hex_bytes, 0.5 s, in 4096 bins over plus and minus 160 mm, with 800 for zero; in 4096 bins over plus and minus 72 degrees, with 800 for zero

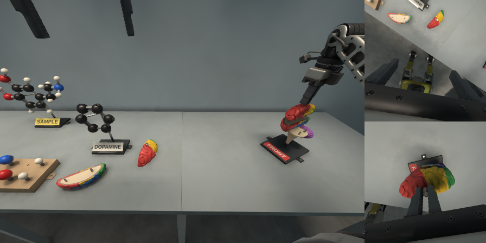R 477 238 454, -1 100 -1, 91 1 41, 12. L -145 5 246, 0 100 0, 93 0 36, 110. Base. Camera 486, 0 60 80, 100 0 0

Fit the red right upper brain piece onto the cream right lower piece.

7F58348627F9809805FFF800800800800800800000800800800
